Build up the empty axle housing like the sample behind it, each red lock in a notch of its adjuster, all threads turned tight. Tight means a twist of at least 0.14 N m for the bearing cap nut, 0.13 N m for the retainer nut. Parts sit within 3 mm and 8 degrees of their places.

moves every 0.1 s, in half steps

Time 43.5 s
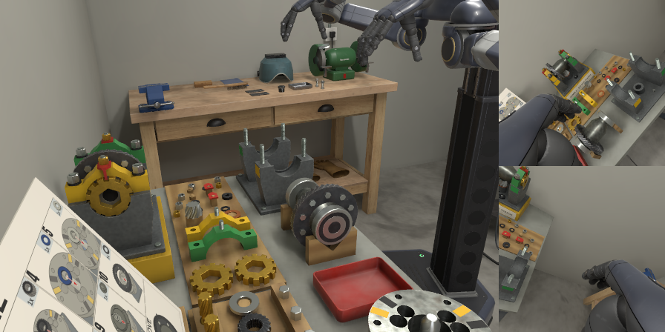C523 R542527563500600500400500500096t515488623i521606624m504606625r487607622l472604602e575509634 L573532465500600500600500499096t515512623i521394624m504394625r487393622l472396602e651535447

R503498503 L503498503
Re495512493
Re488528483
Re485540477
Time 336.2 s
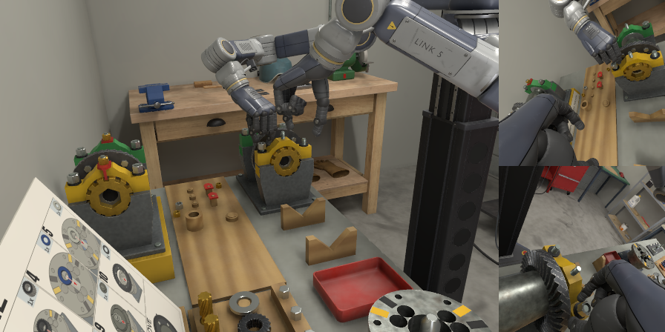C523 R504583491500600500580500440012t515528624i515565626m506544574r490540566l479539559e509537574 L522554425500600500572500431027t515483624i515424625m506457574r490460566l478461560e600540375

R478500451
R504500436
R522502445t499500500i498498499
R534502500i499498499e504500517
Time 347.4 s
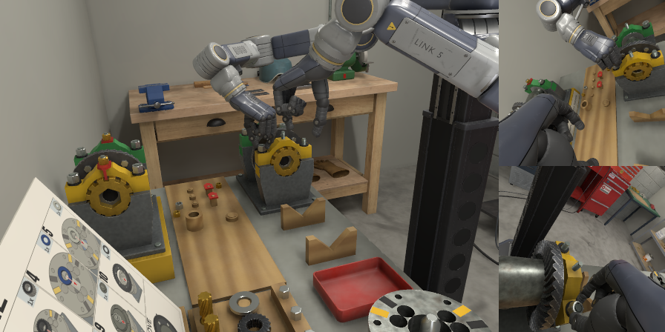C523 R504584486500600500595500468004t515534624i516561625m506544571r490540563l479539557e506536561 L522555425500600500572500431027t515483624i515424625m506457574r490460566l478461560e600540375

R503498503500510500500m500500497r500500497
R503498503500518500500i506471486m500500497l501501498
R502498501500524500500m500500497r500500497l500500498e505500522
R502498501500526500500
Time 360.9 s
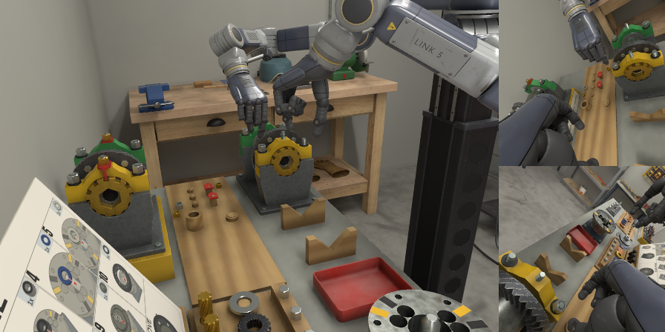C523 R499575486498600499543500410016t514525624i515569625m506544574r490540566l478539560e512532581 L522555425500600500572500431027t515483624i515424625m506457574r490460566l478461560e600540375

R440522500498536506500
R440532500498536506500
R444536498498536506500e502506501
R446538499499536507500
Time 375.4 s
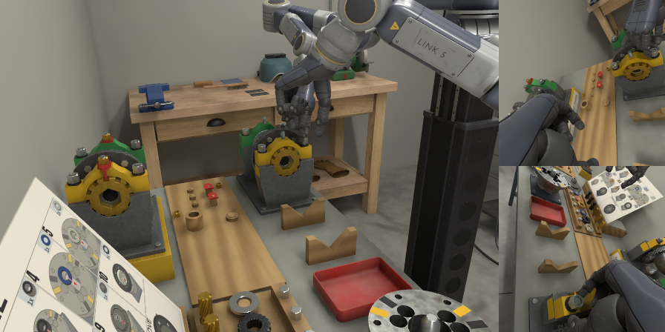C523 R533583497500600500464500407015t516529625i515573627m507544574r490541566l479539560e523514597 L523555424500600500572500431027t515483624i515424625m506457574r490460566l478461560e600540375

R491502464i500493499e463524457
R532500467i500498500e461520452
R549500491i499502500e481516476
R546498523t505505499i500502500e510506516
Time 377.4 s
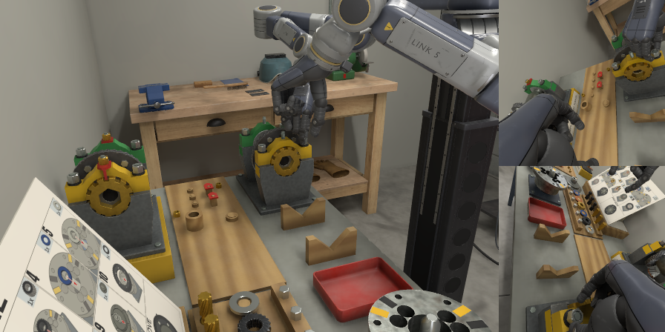C523 R533584492500600500464500407016t512523625i515564625m507544574r490541566l479539560e516517589 L521555425500600500572500431027t515483624i515424625m506457574r490460566l478461560e599540375

R513500516t505507499e512498517
R487500518t501503500i500501500
R480500515t499500500
R488500508t499499500
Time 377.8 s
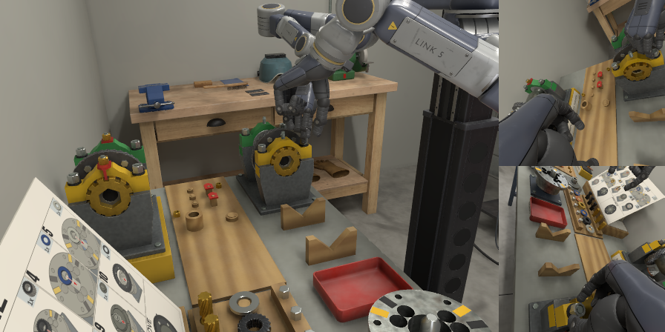C523 R533584494500600500463500407010t515529624i515565625m507544574r490541566l479539560e519516593 L522555425500600500572500431027t515483624i515424625m506457574r490460566l478461560e600540375

hold
hold
hold
hold
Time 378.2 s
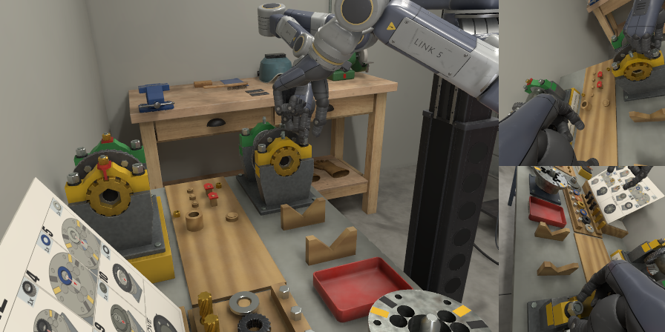C523 R532584495500600500464500407011t515528624i515565625m507544574r490541566l479539560e519515593 L522555425500600500572500431027t515483624i515424625m506457574r490460566l478461560e600540375

R519498508
R530498514
R501500521
R465500520i500495499
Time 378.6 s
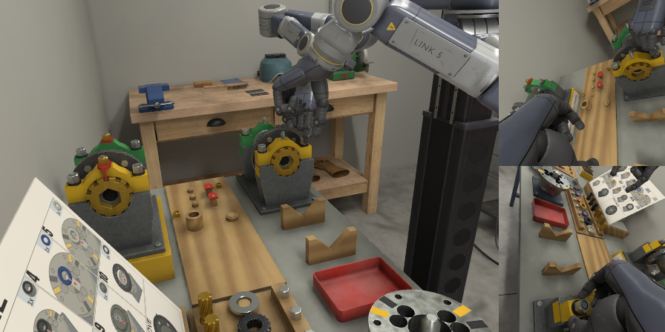C523 R535583496500600500464500407014t515528624i515570626m507544574r490541566l479539560e521516595 L522555425500600500572500431027t515483624i515424625m506457574r490460566l478461560e600540375

R457502495i500492499e500482500
R474502468i501490498e470498464
R511500462i501497499e461512450
R542500475i500502500e469518456
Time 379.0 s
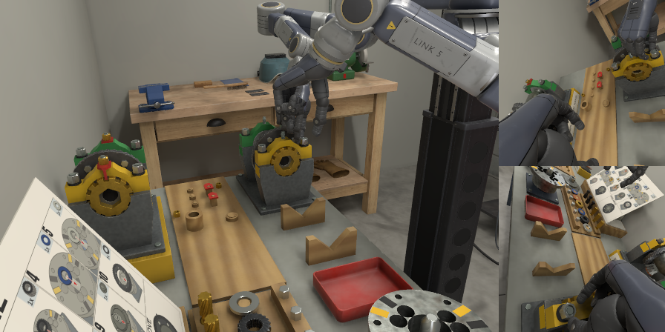C523 R530584493500600500463500407012t512526624i516562624m507544574r490541566l479539560e518515591 L522555425500600500572500431027t515483624i515424625m506457574r490460566l478461560e599540375

R549498507t503503500i499503501e495512496
R532498534t506507500e523500538
R492498540e540484552
R460500529t500501500e537474543
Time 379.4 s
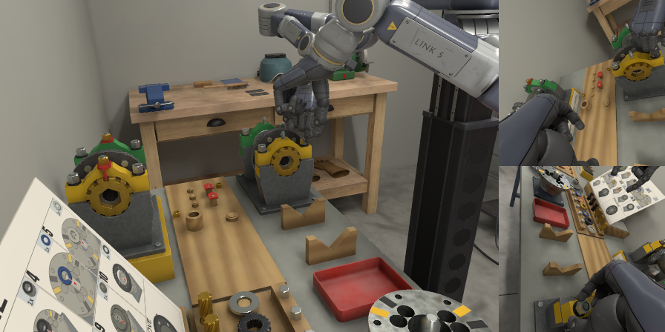C523 R536583496500600499464500407012t516529625i515569626m507544574r490541566l479539560e521515595 L522555425500600500572500431027t515483624i515424625m506457574r490460566l478461560e600540375

R450502498e503484503
R469502469i500491499e471502466
R511500462i500496499e461516450
R543500476i500502500e469520456
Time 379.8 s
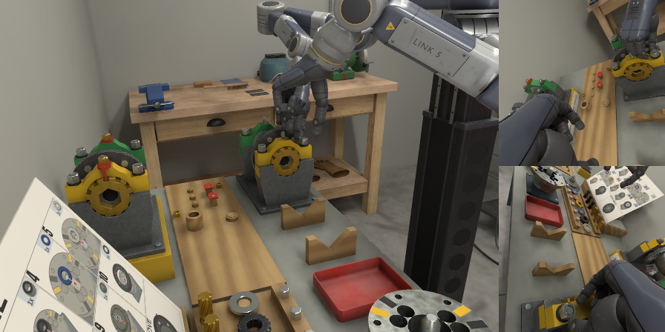C523 R530584493500600500464500407011t512526625i515562625m507544574r490541566l479539560e518514591 L522555425500600500572500431027t515483624i515424625m506457574r490460566l478461560e599540375

R549500507i499504501e494512498
R534498534t507506499e523500535
R494498539i500501500e539484550
R460500526t501500500e535474539
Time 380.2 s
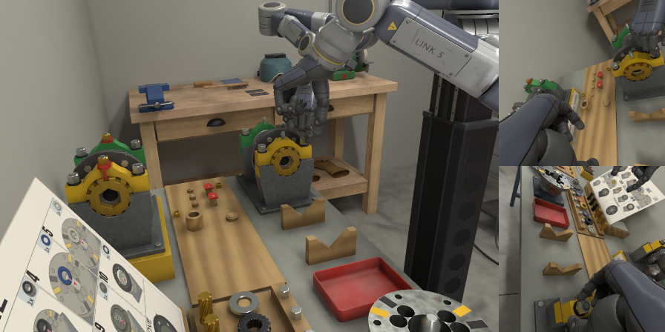C523 R536583496500600499464500407012t516529624i515568626m507544574r490541566l479539560e521514595 L522555425500600500572500431027t515483624i515424625m506457574r490460566l478461560e600540375

R449502496t499499500e503484500
R467502470i499491498e473500464
R509500464i500496499e462514455
R543500476i499502501e468520460
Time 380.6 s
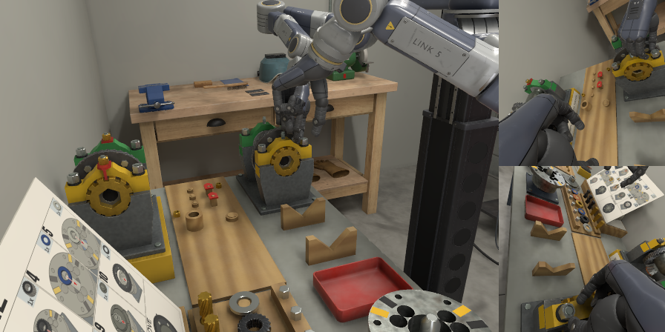C523 R529584493500600500464500407012t512526624i516562624m507544574r490541566l479539560e518513591 L522555425500600500572500431027t515483624i515424625m506457574r490460566l478461560e599540375

R552500507i499504501e493514496
R534498534t507506500e523500535
R492498540t503504500i500501500e540482552
R460500526t500501500e535474539
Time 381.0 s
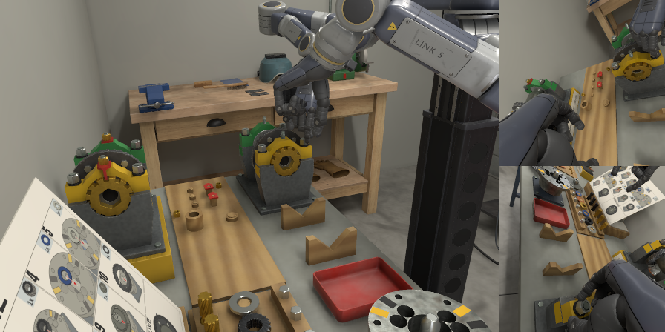C523 R536584496500600499464500407013t516528624i515569626m507544574r490541566l479539560e521514595 L522555425500600500572500431027t515483624i515424625m506457574r490460566l478461560e600540375

R450502498e503484500
R470502470i500491499e473500464
R511500462i500496500e461516450
R542502475e468524458
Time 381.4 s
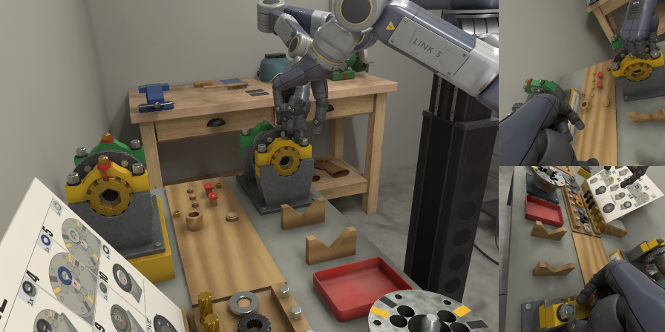C523 R529584493500600500464500407011t515527625i516561625m507544574r490541566l479539560e518513590 L522555425500600500572500431027t515483624i515424625m506457574r490460566l478461560e599540375

R547500506i499504501e494514495
R533498532t507507500e522500536
R494498539t503503500e539482550
R461500528t500501500e535472542
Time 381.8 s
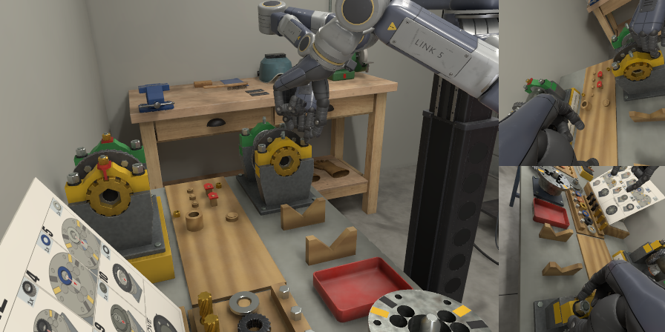C523 R535584496500600500464500407013t516529625i515570627m507544574r490541566l479539560e521513594 L522555425500600500572500431027t515483624i515424625m506457574r490460566l478461560e600540375

R454502499t499499500i500494499e504484501
R470502470i500490498e473502464
R509500461i500497499e461516447
R540500474t499503499e468522458
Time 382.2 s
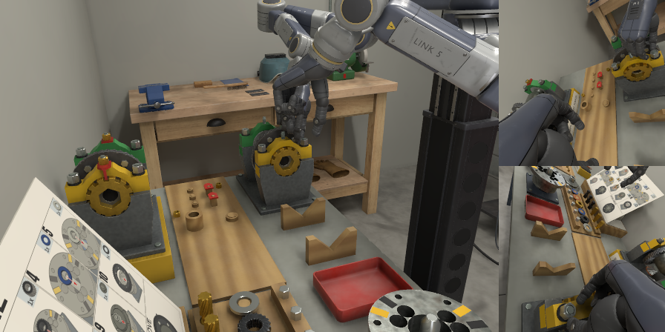C523 R529584493500600500464500407011t515526625i516561624m507544574r490541566l479539560e518512590 L522555425500600500572500431027t515483624i515424625m506457574r490460566l478461560e599540375

R547500506i500503500e494514495
R532498534t504508499i500502500e523500535
R492498540t502503500e539482553
R461498528t501501500e535490545
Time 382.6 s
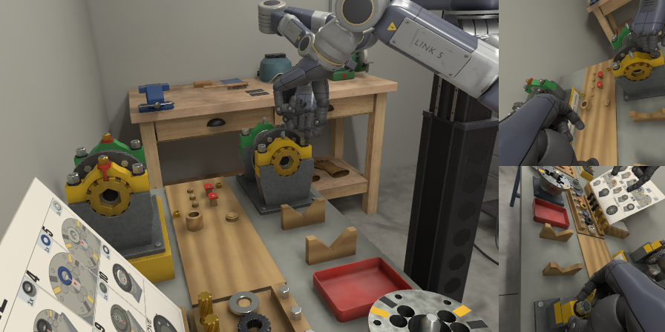C523 R536584496500600499464500407012t515529624i516568626m507544574r490541566l479539560e521513594 L522555425500600500572500431027t515483624i515424625m506457574r490460566l478461560e600540375

R449502499t500499500i499497500e504516511
R466504472i499492499
R508502462
R541500472
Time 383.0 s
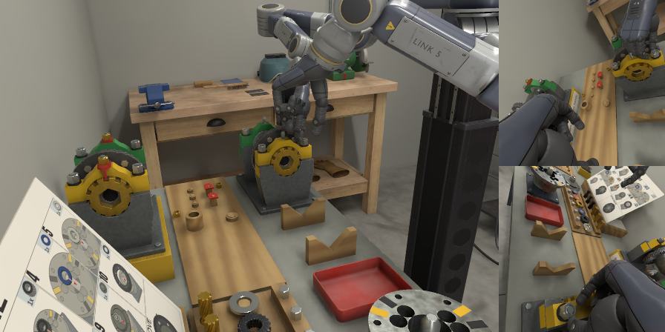C523 R529584493500600500464500407010t515527624i516560624m507544574r490541566l479539560e518516591 L522555425500600500572500431027t515483624i515424625m506457574r490460566l478461560e599540375

R545498493t502504500i499505501
R527496512t504508499
R499498520t501504499i500501500
R480500517500496500500t500501500
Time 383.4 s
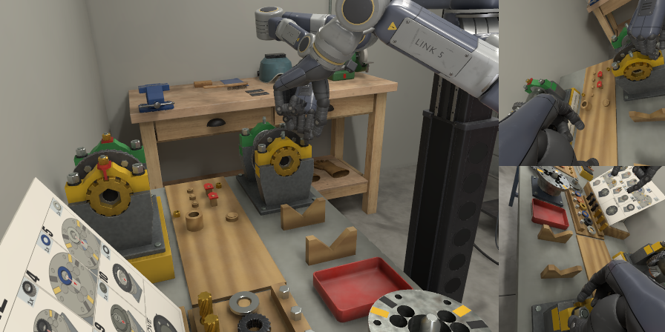C523 R535584493500600500464500407011t515529624i515565625m507544574r490541566l479539560e518518591 L522555425500600500572500431027t515483624i515424625m506457574r490460566l478461560e600540375

R484502510500476500500t500499500
R495502503500454500500
R499498502500446500500e514486511
R502496501498456499500
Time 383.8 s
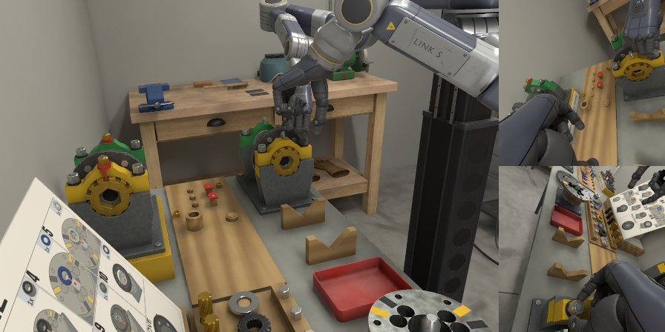C523 R532584495500600501491501400011t515528624i515565625m507544574r490541566l479539560e521512595 L522555425500600500572500431027t515483624i515424625m506457574r490460566l478461560e600540375

R504498501498478499500
hold
hold
hold
hold
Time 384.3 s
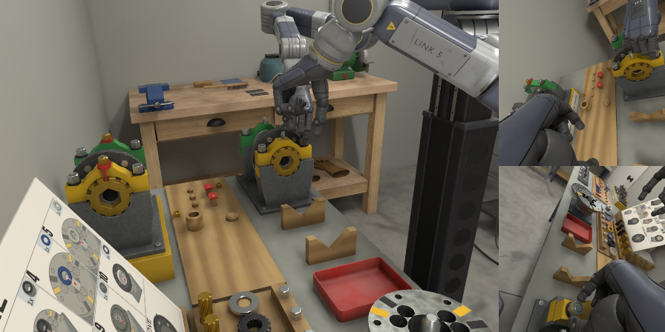C523 R532584495500600500500500400011t515528624i515565625m507544574r490541566l479539560e522514596 L522555425500600500572500431027t515483624i515424625m506457574r490460566l478461560e599540375

R502500501500502500500t500503500i500497500
R502498501499504502500t500504500i500496500
R502498501499504502500t500504500i500496500
R502500501500502500500t500504500i500501500
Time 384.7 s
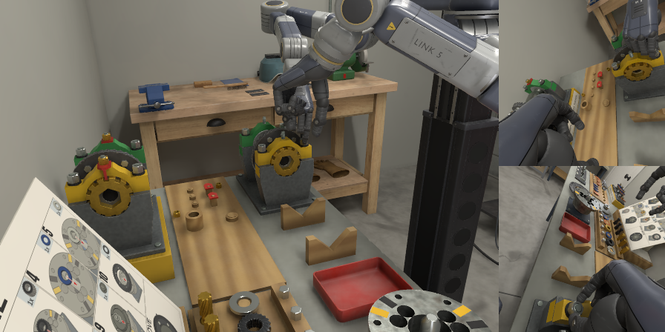C523 R532584495500600499498499400007t515532624i515563626m507544574r490541566l479539560e522514596 L522555425500600500572500431027t515483624i515424625m506457574r490460566l478461560e599540375

R502500501t500499500i500498500
Rt501511497i502487496m500500499r500500498l500500498
R502500501500502500500t502522491i504475490m500500497r500500497
R502500501500504500500t503530487i506469485r500500497l501500497
R502498501500514500500m500500497r500500497
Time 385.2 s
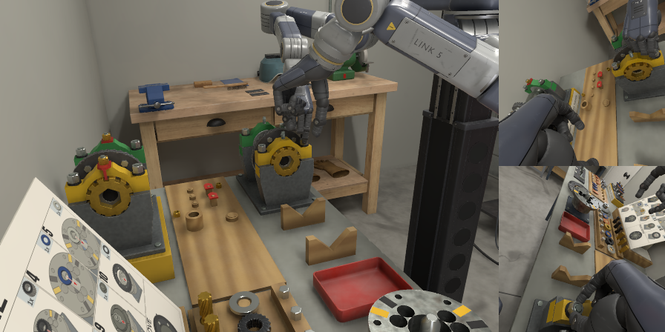C523 R532584494500600500497500400004t515534624i515561625m507544572r490541564l479539558e522514596 L522555425500600500572500431027t515483624i515424625m506457574r490460566l478461560e599540375

R503498503500524500500m500500497r500500497l501501498
R503500503502530501500t504529487m500500497r500500497l500500498
R502500501500532500500m500500497r500500497l500500498
R502498501500532500500
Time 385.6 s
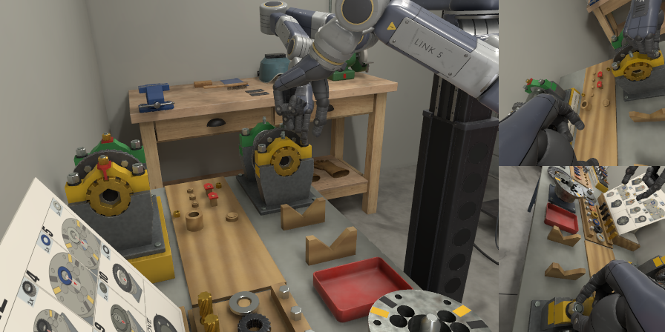C523 R532584494500600500476500403004t513534624i516561625m507544568r490541560l479540555e521515595 L522555425500600500572500431027t515483624i515424625m506457574r490460566l478461560e599540375

R500498503500532500500t507529487m500500497r500501497l500501498
R499498502499524502500
R499498502499516502500t509529487m500500497r500501498l500501498
R500498503500512500500e494502492
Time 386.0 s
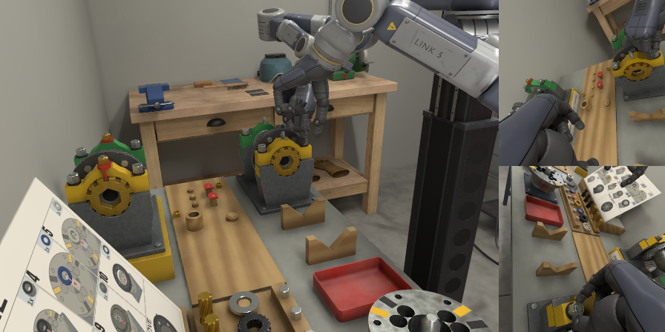C523 R533584494500600499459499409004t511534623i517561625m507544565r490541557l478541552e519520593 L522555425500600500572500431027t515483624i515424625m506457574r490460566l478461560e599540375

R499498502500512500500
R499500502502512501500t511529487i505471486m500501499r499501499l500501499
R500498503502510501500
R500498503500510500500
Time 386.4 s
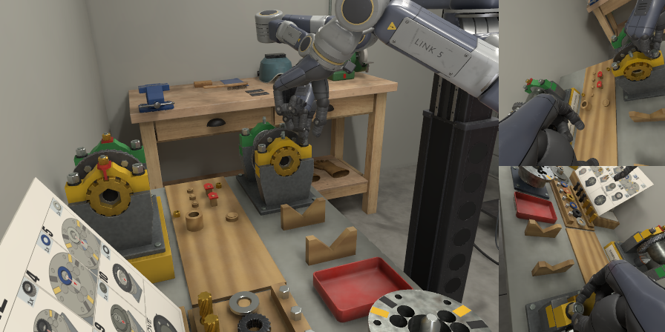C523 R533584494500600500452500412004t512534624i516561625m507545563r490542556l478542551e517521591 L522555425500600500572500431027t515483624i515424625m506457574r490460566l478461560e600540375

R500498503500512500500
R499498504500512500500
R499498504500512500500
R500498503500512500500t511530486i505472487r500501500
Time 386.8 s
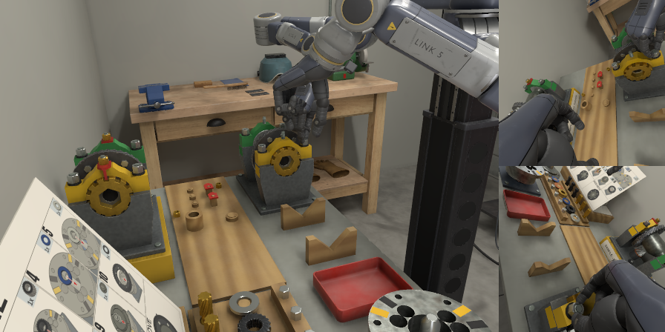C523 R532584494500600500445500417004t512534624i516561625m507545563r490542556l478542551e516523589 L522555425500600500572500431027t515483624i515424625m506457574r490460566l478461560e600540375

R500500503500510500500
R500500503500510500500
R500498503502512501500
R500498503502512501500t513530486i504471486
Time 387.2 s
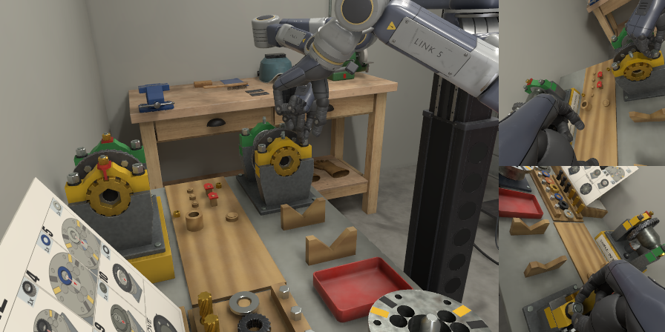C523 R532584494500600500438500421004t512534623i518561625m507545563r490543556l478542551e514524586 L522555425500600500572500431027t515483624i515424625m506457574r490460566l478461560e600540375

R500500503500512500500e493500486
R500500503500512500500
R500498503500510500500
Rt514531486i505472487
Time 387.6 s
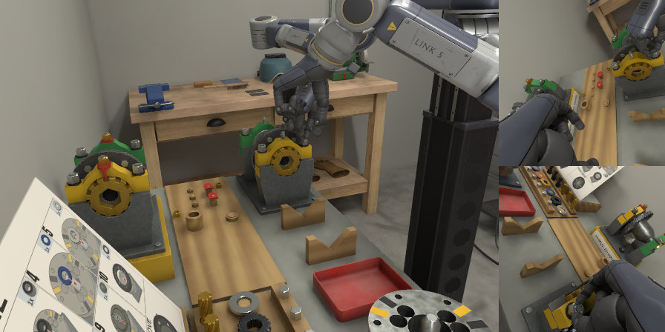C523 R532584494500600500433500426004t512533624i516561625m507545563r490543556l478542551e513525583 L522555425500600500572500431027t515483624i515424625m506457574r490460566l478461560e600540375

hold
hold
Rt508516495i502485495
Rt499500500i499500500
Rt500499500i499501500
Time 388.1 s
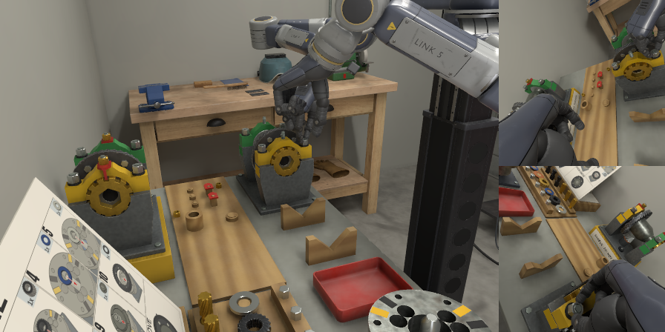C523 R532584494500600500432500427007t511532624i516562625m507545563r490543556l478542551e513525583 L522555425500600500572500431027t515483624i515424625m506457574r490460566l478461560e600540375

Rt500498500i499502500
R502500504499502502500t501497500i500503500
hold
hold
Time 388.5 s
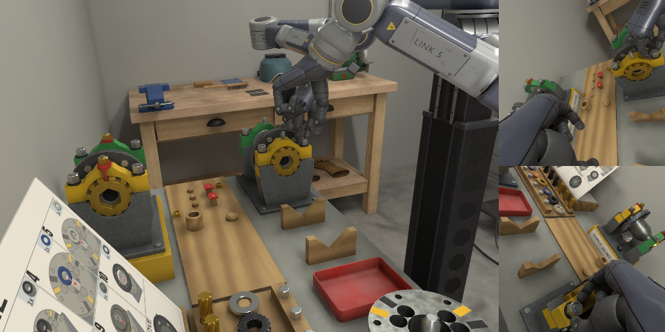C523 R532584495500600499431499427011t512529624i516565625m507545563r490543556l478542551e513525583 L522555425500600500572500431027t515483624i515424625m506457574r490460566l478461560e600540375

Rt500498500m500500501r500500501l500500501
Rt502498500m500499505r500498503l501498503
Rm499500506r500499503l501497504
Ri499500500m499500506r500498506l500499504
Rt501500500m500501504l500500503
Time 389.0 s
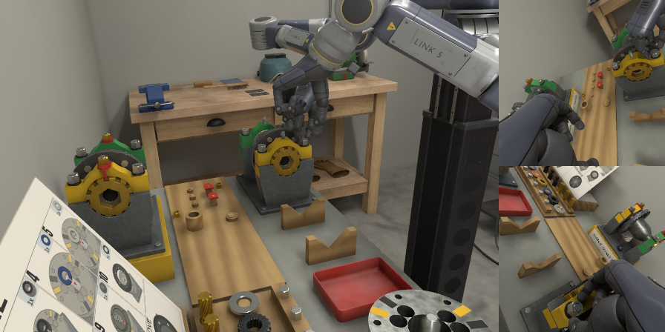C523 R532584495500600499431499427013t514527624i516566626m506545569r490541560l478540555e513525583 L522555425500600500572500431027t515483624i515424625m506457574r490460566l478461560e600540375

Rt501500500m500500502r500500503l500500503
R502500501500496500500m500500502r500500502
R503500500500486500500r500500502
R502500501500480500500m500500502r500500502l501500501
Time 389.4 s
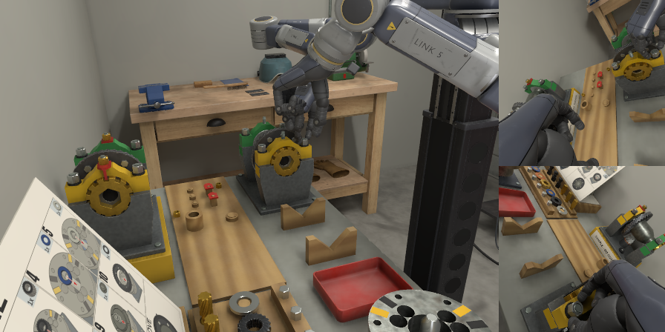C523 R532584494500600499435499424013t514527624i515566626m506545572r490541565l478540558e513524585 L522555425500600500572500431027t515483624i515424625m506457574r490460566l478461560e600540375

R503500503500476500500l501500501
R503500503500476500500m500499501r500500501
R502498501500480500500m500499501
R500498500500488500500
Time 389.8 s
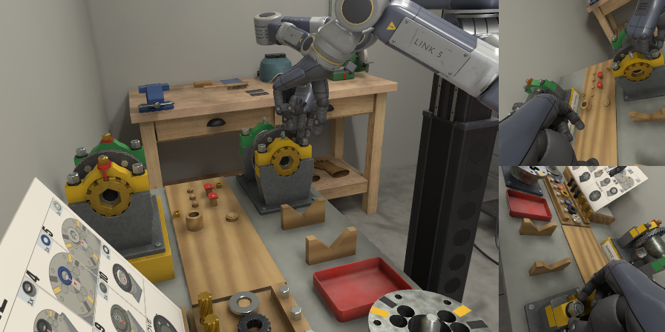C523 R532584495500600500447500415013t515527624i515566626m506544573r490541566l479540559e517522590 L522555425500600500572500431027t515483624i515424625m506457574r490460566l478461560e600540375

Rm500500501
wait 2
R503500503
Rt500503500i500495500
R503500503500498500500t500504500
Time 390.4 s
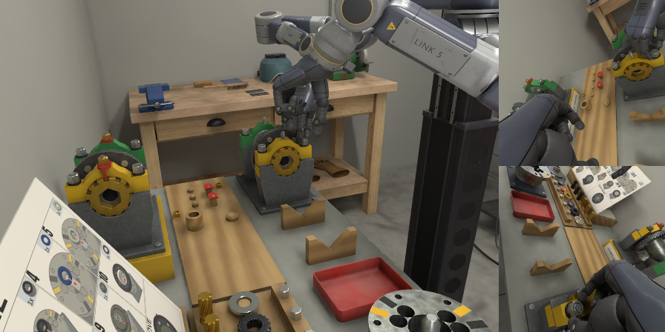C523 R532584495500600500450500413012t515528624i515565626m506544574r490541566l479540559e517521591 L522555425500600500572500431027t515483624i515424625m506457574r490460566l478461560e600540375

Ri501494500
Rt500504500i500499499
hold
Rt500499500i500497499
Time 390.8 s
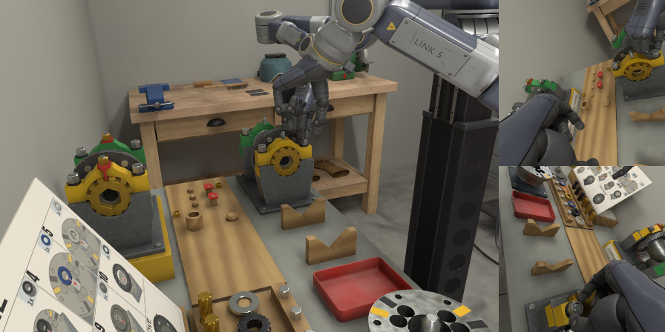C523 R532584495500600500451500413007t515532624i515564625m506544574r490541566l479540559e517521591 L522555425500600500572500431027t515483624i515424625m506457574r490460566l478461560e600540375

R502498501500502500500t501510497i502485496m500500498r500500499
Rt503522492i505474491m500500497r500500497l500500498
R503500503500504500500t504530487i507467485m500500497
R504500501500512500500i502469485m500500497r500500497l501500497
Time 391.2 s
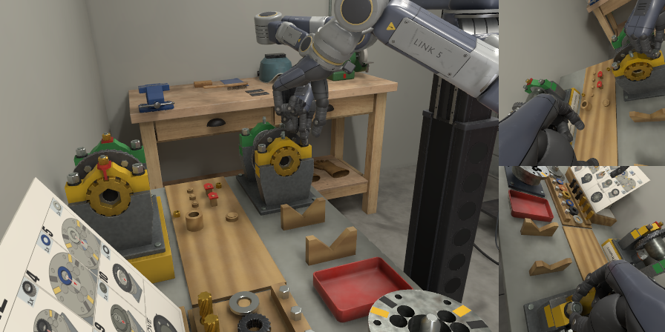C523 R532584494500600500448500414004t514533624i520560626m507544571r490540563l478540557e517521591 L522555425500600500572500431027t515483624i515424625m506457574r490460566l478461560e600540375

R504498501500520500500t504530487i499469484m500500497r500500497e485508477
R499498504500520500500i504469485m500500497l501501498
R498500506500514500500t510530487m500500497r500500497l500501498
R498498506502512501500
